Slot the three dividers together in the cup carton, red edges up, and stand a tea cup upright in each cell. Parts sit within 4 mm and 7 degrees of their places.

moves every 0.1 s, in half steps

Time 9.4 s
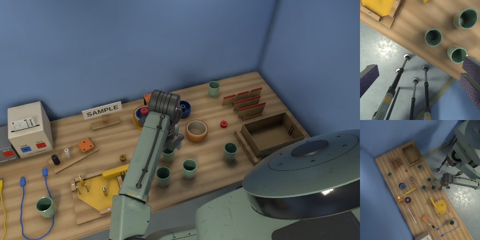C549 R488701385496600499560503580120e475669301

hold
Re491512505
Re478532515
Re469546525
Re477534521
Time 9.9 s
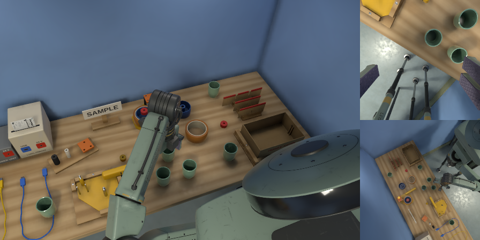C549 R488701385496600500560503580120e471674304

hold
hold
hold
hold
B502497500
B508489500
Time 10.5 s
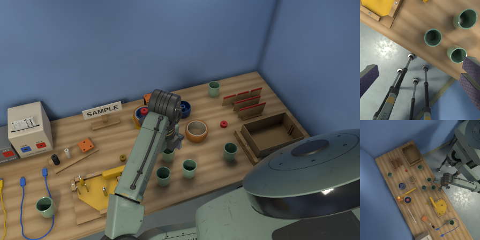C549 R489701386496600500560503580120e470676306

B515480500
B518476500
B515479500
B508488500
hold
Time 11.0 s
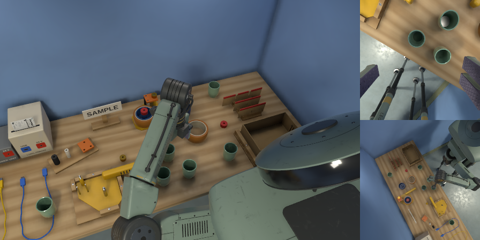C549 R496701396496600499560503580120e477676316

hold
hold
hold
hold
hold
hold
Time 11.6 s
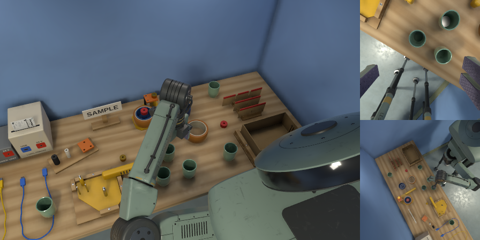C549 R495701396496600499560503580120e477676316

R499502506502500500500
R498506516504502501500
R495510533510502503500e497500508
R493514548515504504500e497498508
R491516564519506505500e494502515
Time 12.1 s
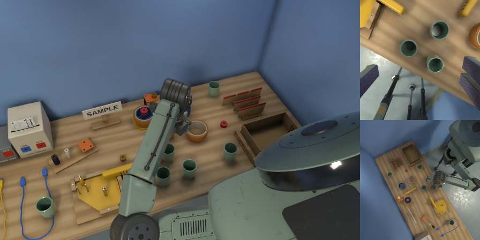C549 R494704404494599508562498579120e476676318

R491518580525510509500e491506519
R491518594530512510500e489508522
R491518606536514511500e488512528
R493516620540520515500e488512530
R499510625543524516500e488512532
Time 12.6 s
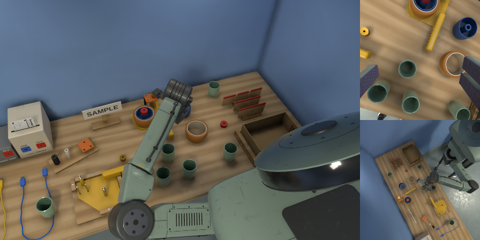C549 R491708433487591539573483566120e473678326

R510502630545528518500e489512534
R521496632547534522500e489512536
R537488630550538523500e489512538
R554482626552544525500e490516542
R573480615552550525500e492514542
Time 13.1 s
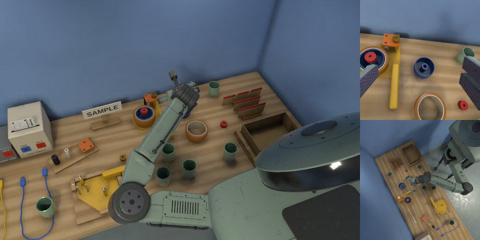C549 R501706468492563577594479527120e470680338

R593478602552554525500e492516544
R608478582550556525500e492518544
R620482560548558524500e494518541
R620490538543558520500e497512537
R610500519536556515500e498508531
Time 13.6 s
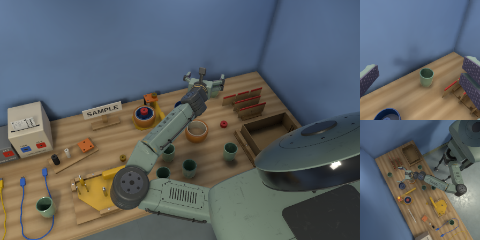C549 R530702485528529592596500471120e469683350

R591508503530550510500e502500526
R572518492523546507500e503492518
R548528483515540504500
R523532479506534501500
R507536475502528500500e508476499
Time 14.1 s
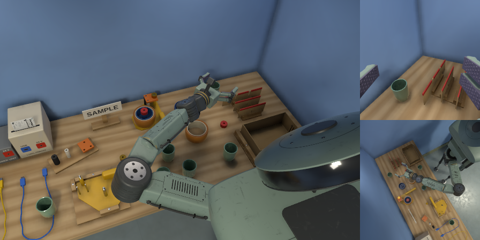C549 R544709482559517578578511438120e470680354

R492536475496522499500e505484495
R484536476492518497500
R481532476492516499500
R483528476492514499500
R485522480492510499500
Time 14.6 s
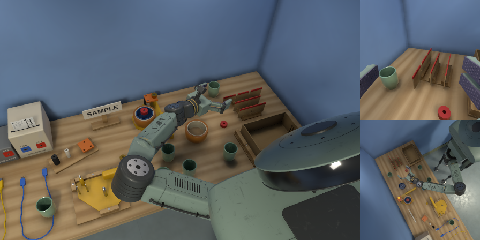C549 R540717475571521567568505427120e471675353

R488516488494506501500
R493508493496504501500
R497504496
hold
hold
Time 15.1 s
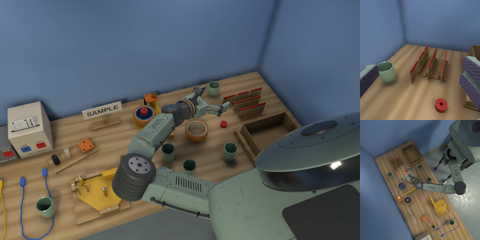C549 R539719474573522565566504425120e472673353

R512504512497504505460e501502518
R524508525493508507460e506498542
R533512536491512511460e512490559
R540514541490514514500e518486572
R544516542490514514500e523486576
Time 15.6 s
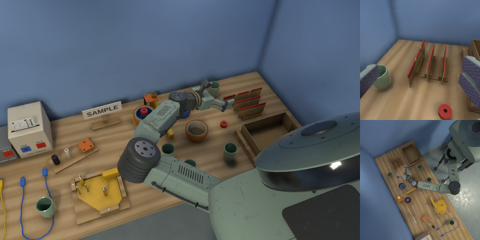C549 R547722482576533555558503418116e474672365

R544516542490514516460e527488575
R540516543490514516460e528492573
R543514544488516516460e531498574
R542516543490514516460e532504572
R542516543490514516460e534508572
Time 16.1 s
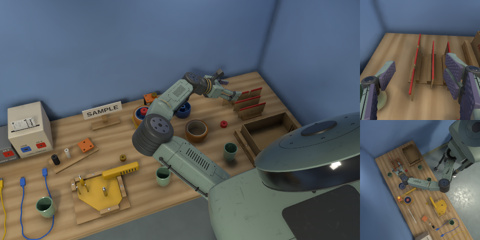C549 R559726494577549540545502411073e482671385

R540514541490514516460e534512568
R538514537492512513460e533516562
R528510528493508509460e527514547
R517506518495504507500e516512528
R507502509499502504500e508504513
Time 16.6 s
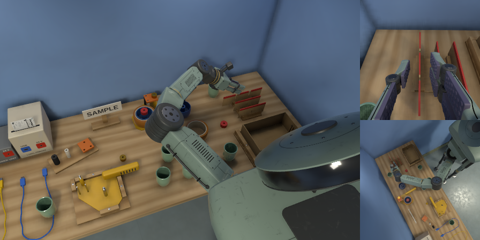C549 R566729502575559529537500407028e490675400

R505502503
hold
R500500500500500500500
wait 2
R511512505
R523526509
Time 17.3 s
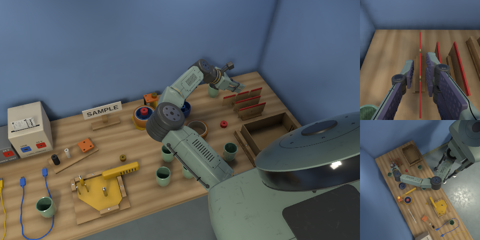C549 R567730502575559529536500407020e491675401

R525542509
R519550507
R515546504
R508534503500500500480
R502520502
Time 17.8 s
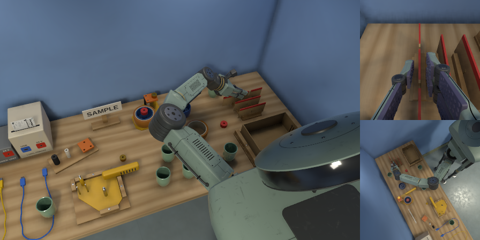C549 R572741504575559529536500407018e492682406

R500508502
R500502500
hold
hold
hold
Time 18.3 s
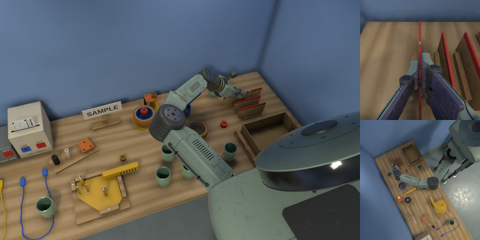C549 R572743504575559529536500407002e492682406

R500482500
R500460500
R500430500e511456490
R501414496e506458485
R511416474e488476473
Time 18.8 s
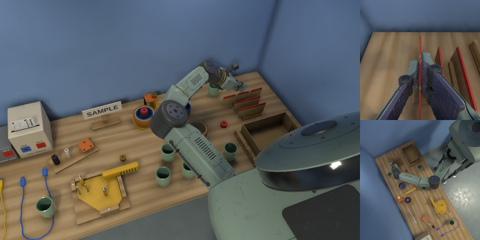C549 R572729504575559529536500407004e493675404

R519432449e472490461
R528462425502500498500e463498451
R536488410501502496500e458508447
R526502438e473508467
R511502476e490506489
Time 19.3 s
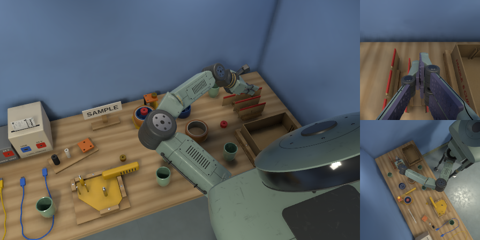C549 R579720486576558530536500407000e485674392

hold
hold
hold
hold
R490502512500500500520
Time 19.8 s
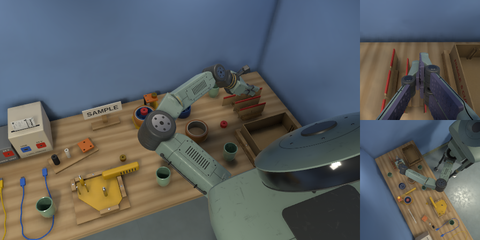C549 R579720486576558529536500407000e484675392

R479502525
R466504543500500502500
R455506557
R452516559498500502500
R459526550
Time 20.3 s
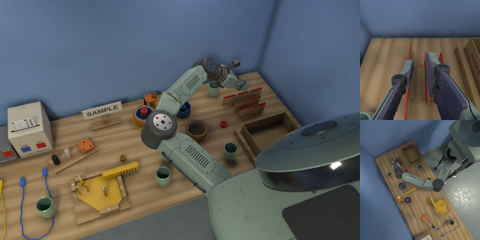C549 R570722498576559529535500406020e486681398

R476532530
R491532511
R498522502
R500512500
hold
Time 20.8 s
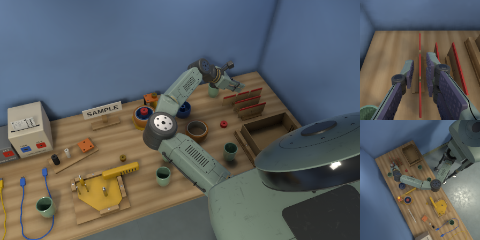C549 R566728502576559529535500406020e486686401

R500502500
hold
hold
hold
hold
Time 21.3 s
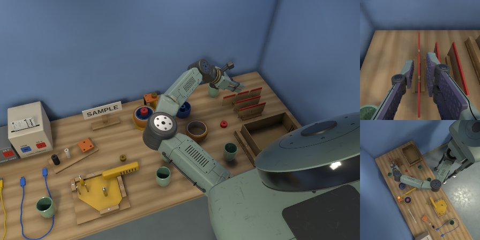C549 R566729502575559529536500407020e486686401

R513512504
R523528507
R525544509e510512517
R519552507
R515546504
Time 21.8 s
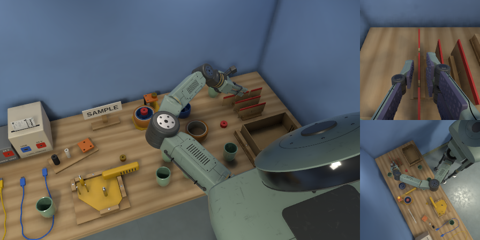C549 R571737503576559529535500406020e488689404

R508538503500500500480
R502522502
hold
hold
R500500500
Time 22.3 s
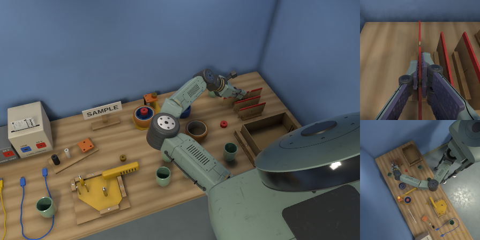C549 R572742504576559529535500407003e488692405

hold
hold
hold
hold
R500482500
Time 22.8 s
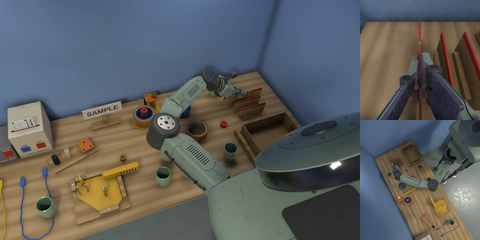C549 R572742504575559529536500407002e488692405

R500460500500500500500
R500432500
R501412496
R509414475
R519430451
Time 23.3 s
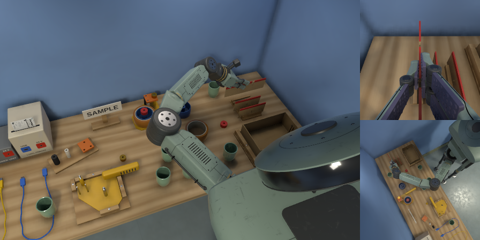C549 R573725502575559529536500407002e489682402

R530460425502500498500e481454450
R536490410501500496500e476466445
R538504400e474476443
R538506400499502496500e473492449
R540504399e475494451
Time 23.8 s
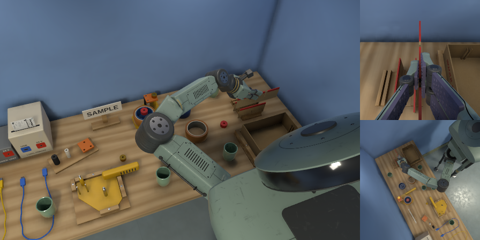C549 R583720478576557530536501407002e482673387

R539504402500502498500e479494454
R540504399500502498500e484492456
R537504404499502496500e486494458
R531504419e489496467
R526502438500502498500e491502479
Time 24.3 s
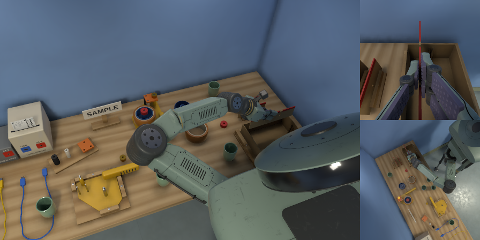C549 R593721452578556530536500407002e478670375

R516502459e492506487
R509500479e493508493
R503500492
R501500496
hold
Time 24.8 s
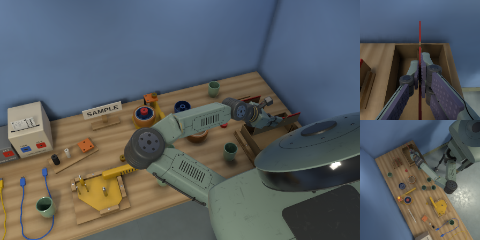C549 R595721446578555529535500406002e477671373

hold
hold
R500508500502498500500
R498516500
R496516499
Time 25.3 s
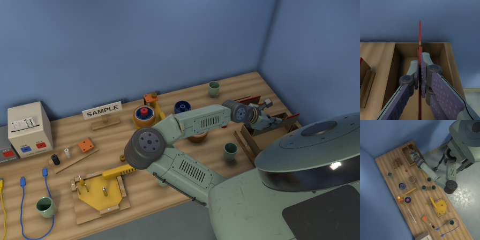C549 R595723446578555530536500407002e477670373

R494510497
R498510498498500502500
R502512502497500506500e508492511
R505518503497500506500e508494515
R504524501499500506500e506498515
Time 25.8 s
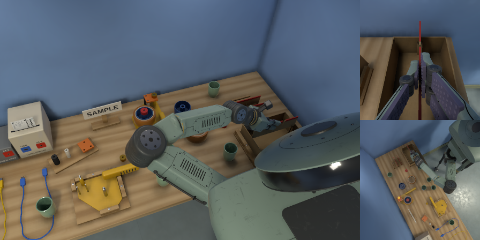C549 R595727446576558529536500407002e478670375

R502528500e500510514
R500528500e496520513
R500530500e497516510
R500532500e501508510
R500532500e501504510
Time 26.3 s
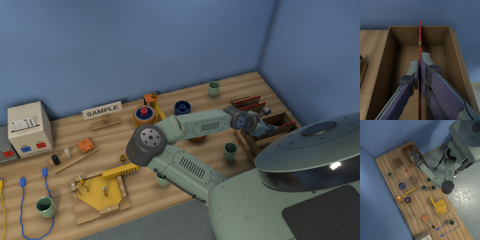C549 R595736446575559529536501407002e478674378

R500528500e504504512
R500526500e503500510
R498524500e503498508
hold
R500504500
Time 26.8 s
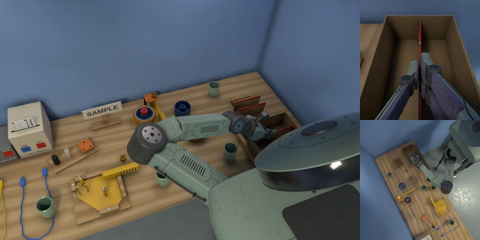C549 R595741446575559529536501407002e478674380

hold
hold
R500500500
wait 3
R500500500500500500510
R500500500500500500505
hold
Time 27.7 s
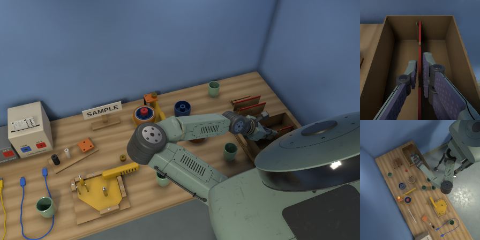C549 R595741446575559529536501407012e478674380

hold
R500494500500500500509
R500476500
R499452504498500500500
R494430513
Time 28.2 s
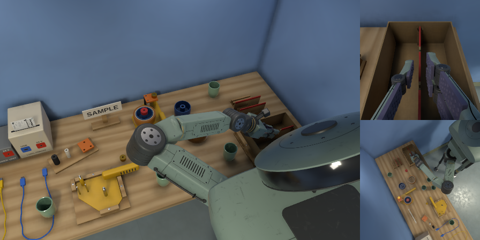C549 R595736446575559529536500407020e478674379

R484430532
R468458563
R456488589
R451504598
R449506600
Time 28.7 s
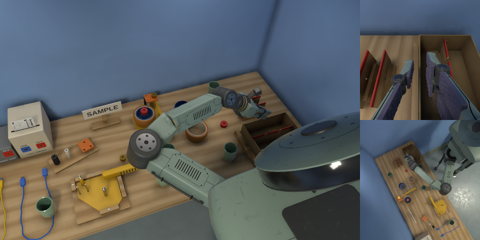C549 R586726464575559529536500407020e476685383

R453508596
R451508598
R451508600
R453506594
R459506583
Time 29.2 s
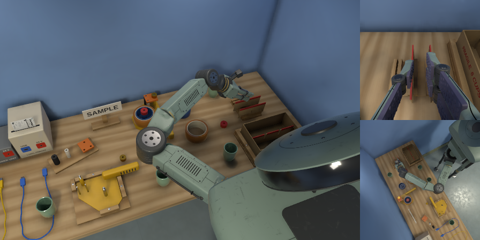C549 R572728490576559528535499406020e480697395

R467504567
R478502545
R488500526
R494500513
hold
